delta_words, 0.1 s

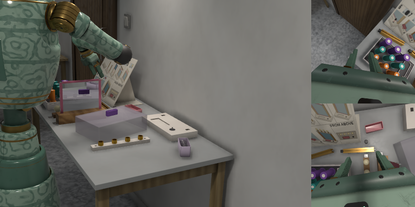R -290 424 1942, 37 89 26, 59 -1 -80, 74. L -714 431 2194, 35 78 52, 84 -1 -54, 34. Base. Camera 634, 1 28 96, 100 -3 0

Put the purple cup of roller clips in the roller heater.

R right 45 down 2 near 23 tipnear 1 cw 9 L right 0 B500500500
